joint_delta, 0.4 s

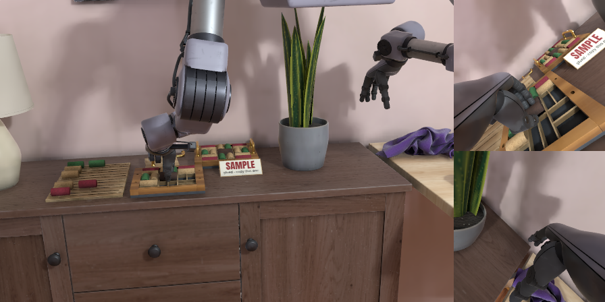R joints -37 28 137 9 -61 23, 301 -328 185, 0 1 -100, 100 0 0, 96, tips 15 -12 123, 26 105 124, 5 106 125, -16 106 122, -40 102 103. L joints -36 13 109 25 -20 -21, 304 306 40, 28 -1 -96, -93 23 -28, 20, tips 15 -30 124, 22 -65 125, 5 -64 126, -12 -43 56, -28 -40 51. Torso joints 599. Base. Camera -1003 505 499, 92 -26 -29, -28 -96 -3

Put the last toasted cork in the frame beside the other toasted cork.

R501498500500499498500 L494526520522486527521t500513501i501493500m500492499r500503508l500501504 B500500500
